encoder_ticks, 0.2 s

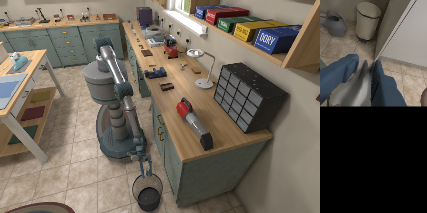R joints 77 110 44 -147 25 -20, 144 -747 594, -7 -74 -67, -100 7 3, 31. Torso joints 335. Camera 107 -1287 1708, 21 72 -66, 96 -28 0
2924,3298,2552,376,2335,1819,31,335

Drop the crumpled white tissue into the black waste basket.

2924,3290,2563,373,2337,1823,22,310
